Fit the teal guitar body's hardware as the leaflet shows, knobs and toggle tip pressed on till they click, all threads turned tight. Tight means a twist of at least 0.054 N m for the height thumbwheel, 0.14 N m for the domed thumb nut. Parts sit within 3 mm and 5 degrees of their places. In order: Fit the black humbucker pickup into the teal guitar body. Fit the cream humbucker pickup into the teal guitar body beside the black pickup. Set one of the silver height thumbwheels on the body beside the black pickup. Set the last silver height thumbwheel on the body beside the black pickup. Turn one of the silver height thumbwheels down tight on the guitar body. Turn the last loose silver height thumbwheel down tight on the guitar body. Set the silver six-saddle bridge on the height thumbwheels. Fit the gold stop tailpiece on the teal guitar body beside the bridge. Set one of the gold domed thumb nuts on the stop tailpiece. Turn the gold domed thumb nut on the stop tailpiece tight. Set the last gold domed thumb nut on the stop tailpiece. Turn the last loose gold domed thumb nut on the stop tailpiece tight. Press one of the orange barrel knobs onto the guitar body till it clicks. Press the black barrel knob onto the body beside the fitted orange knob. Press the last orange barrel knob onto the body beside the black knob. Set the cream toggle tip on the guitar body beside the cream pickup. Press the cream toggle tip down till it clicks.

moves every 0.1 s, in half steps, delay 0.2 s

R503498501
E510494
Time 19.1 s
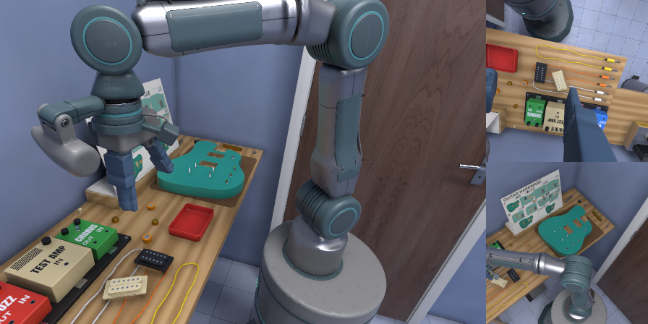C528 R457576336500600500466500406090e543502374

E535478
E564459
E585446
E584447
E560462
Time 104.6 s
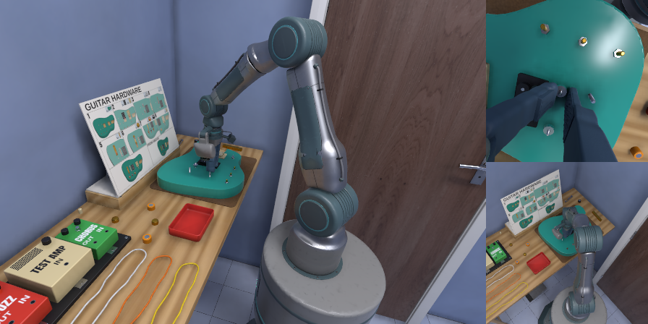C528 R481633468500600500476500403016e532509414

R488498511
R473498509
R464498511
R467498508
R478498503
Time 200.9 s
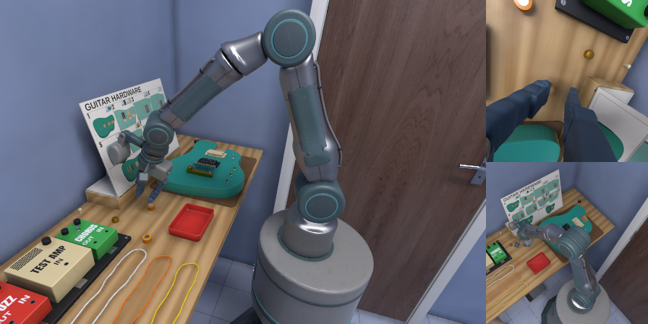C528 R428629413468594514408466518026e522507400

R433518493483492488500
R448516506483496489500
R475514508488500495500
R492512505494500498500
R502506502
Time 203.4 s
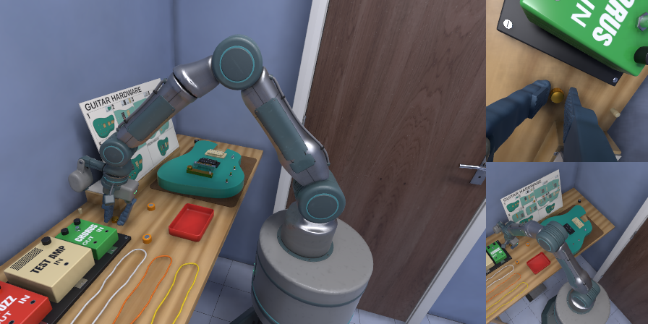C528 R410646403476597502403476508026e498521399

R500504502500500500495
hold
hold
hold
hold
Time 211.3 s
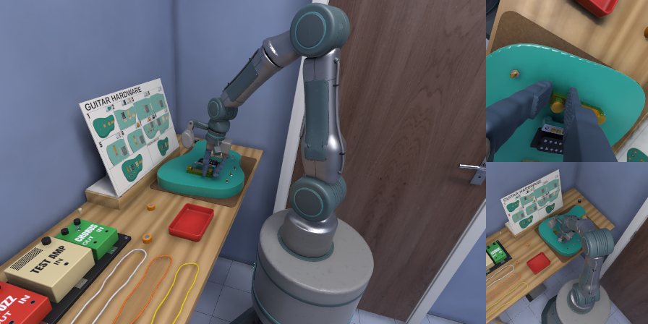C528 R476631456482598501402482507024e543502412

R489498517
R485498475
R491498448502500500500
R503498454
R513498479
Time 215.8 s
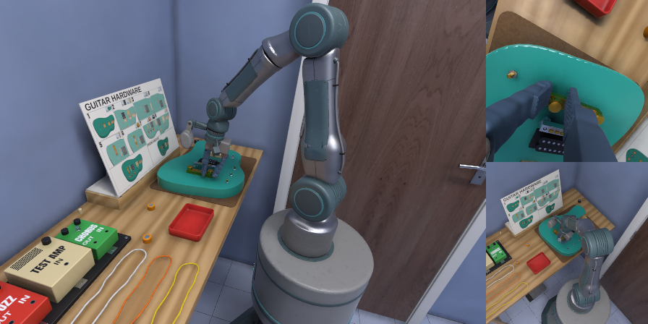C528 R476631456482598501402482507024e542502412

R487498515
R484498473
R491498446
R503498452
R513496479
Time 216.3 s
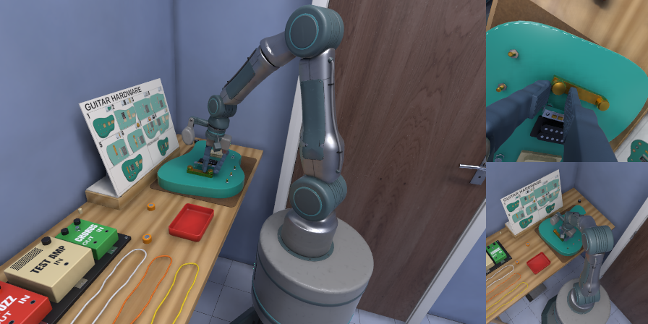C528 R475631462482598501402482507025e540503415

R515498521
R511498549
R499498544
R487498515
R484496473
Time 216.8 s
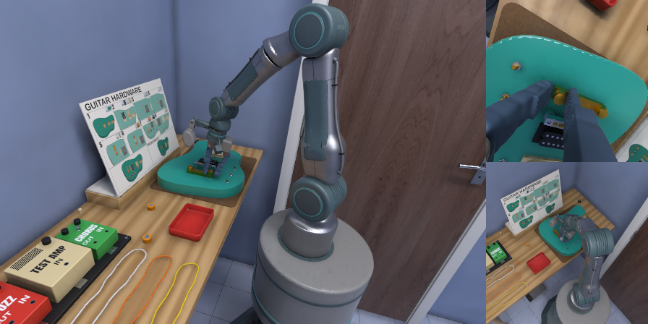C528 R477631461482598501402482507024e542503414

R493498446
R503498452
R511498479
R515498521
R511496549
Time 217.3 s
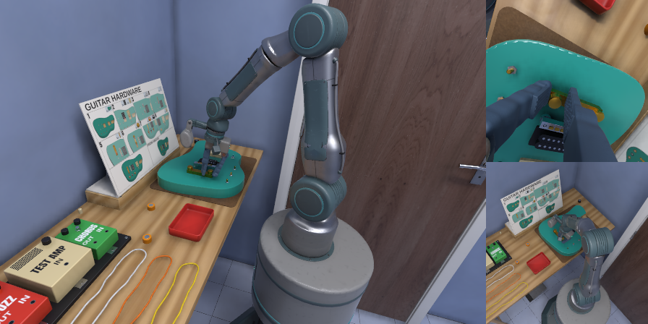C528 R475631457482598502402482507024e542502412

R499498544
R487498515
R484498473
R491498444
R503498452
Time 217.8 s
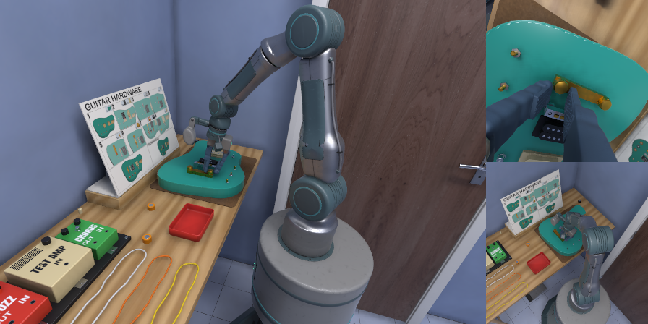C528 R476631463482598501402482507024e540503415

R513496479
R515498523
R509496550
R497498544
R487498515
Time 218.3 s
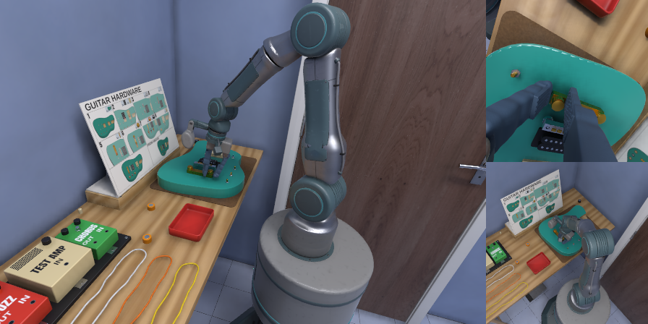C528 R476631458482598502402482507024e543502412

R484498473
R493498444
R503498450
R513496479
R517496523
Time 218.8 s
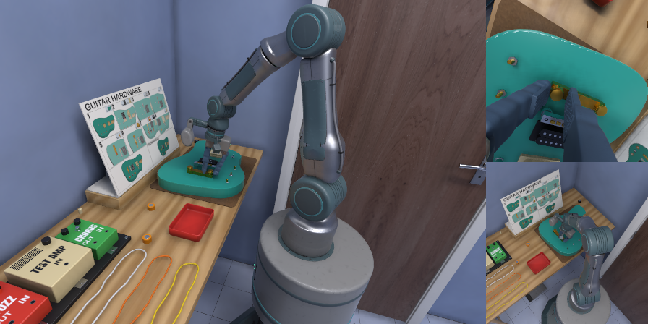C528 R475631459483598501402483507025e541503413

R511496549
R497498544
R487498515
R484498473
R491498446
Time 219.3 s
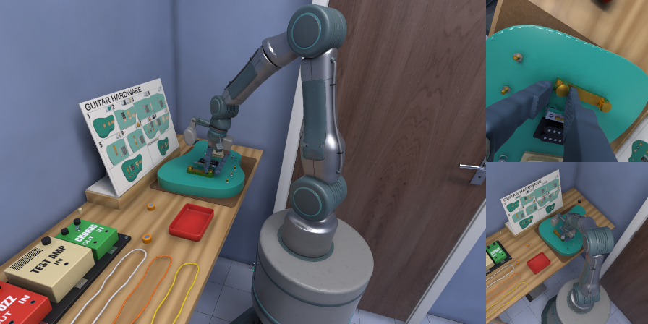C528 R476631463482598501402482507024e541503415

R498498466
R506496502
R507498518
hold
hold
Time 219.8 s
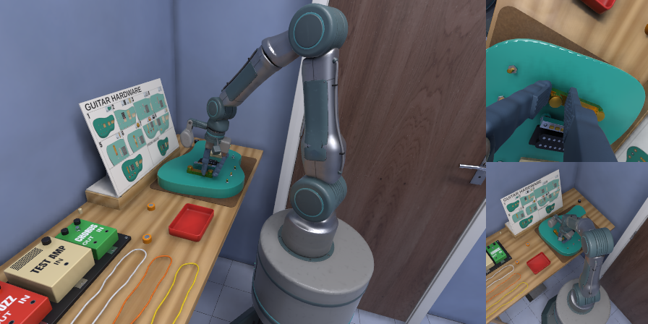C528 R475630458482598502402482507024e542503413

hold
hold
R504498498500500506476
R504498498501500510500
R506496498501500510500
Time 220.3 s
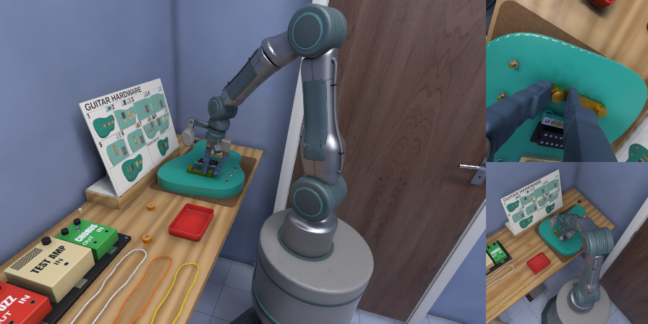C528 R476631460482598501402482507024e542503413

R502496500502500508500
hold
R500494500500502502500
R500496502500516500500
R502496504500530500500
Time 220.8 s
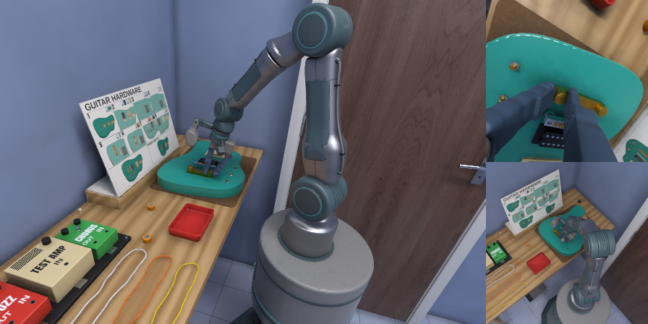C528 R477631459476597502403476507018e544502412

R502496504500538500500
R503496504500536500500
R502496502500524500500
hold
R502496499500502500500
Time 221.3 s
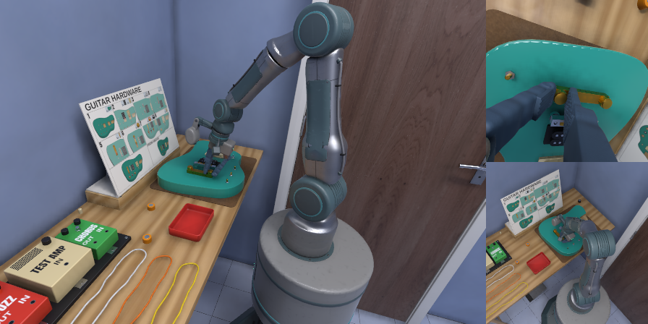C528 R477631460477597508408476532018e544502411

hold
hold
R503496503500524500500
R504496505500542500500
R503496503500536500500
hold
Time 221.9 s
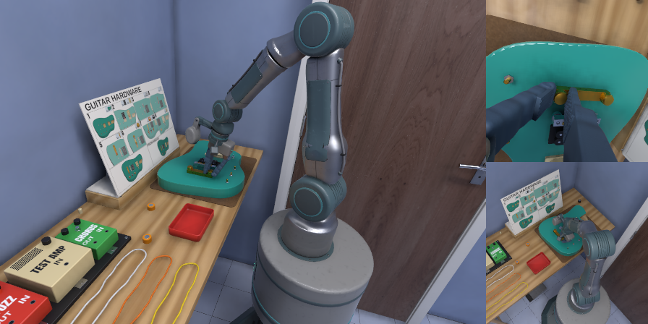C528 R477631460477597509411476538018e544502411

hold
hold
R504496502500524500500
R505496504500542500500
R505496504500536500500
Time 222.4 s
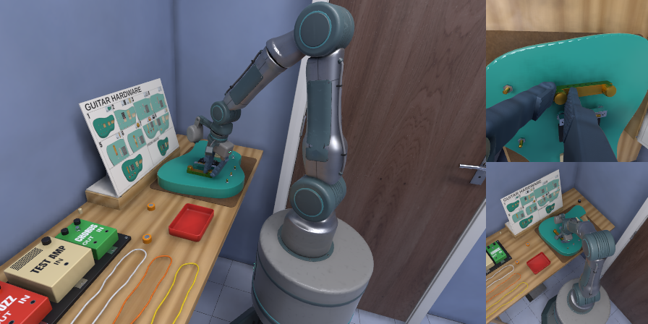C528 R477631461479597513418475552018e544502410

hold
hold
hold
R504496502500522500500
R507496504500542500500
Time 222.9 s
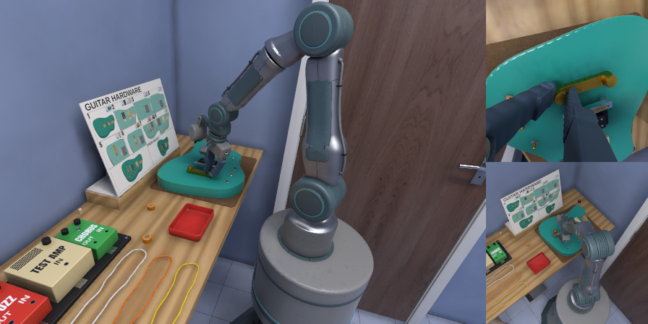C528 R477631461482597517431475568018e544502410

R506496503500536500500
hold
hold
hold
R503498500
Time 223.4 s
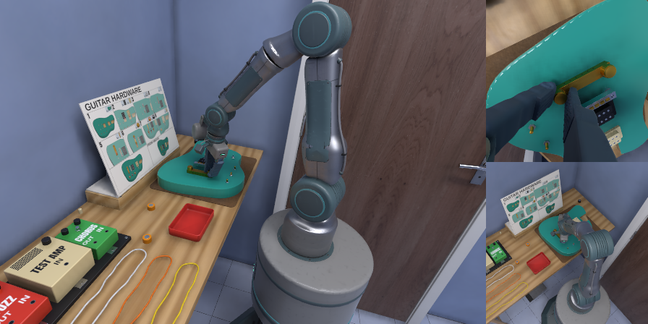C528 R477631462486597520446475581018e543502409

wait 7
R501498498500500500510
R501498498500500500505
hold
hold
R503498500498500499500
R503496502493500495500
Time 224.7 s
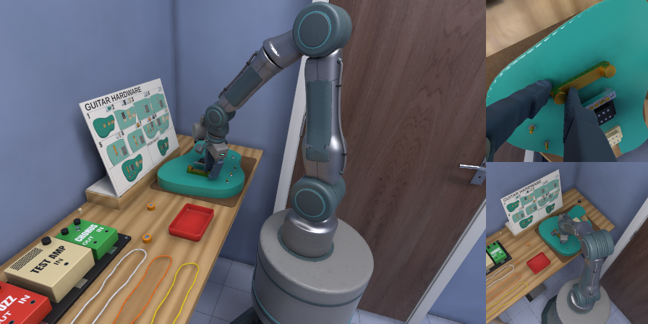C528 R477631462486597520446475581023e543502409

R502494501490494493500
R498494499492470494500
R497496493497442498500
R495498491500418500500
R494498489501404501500
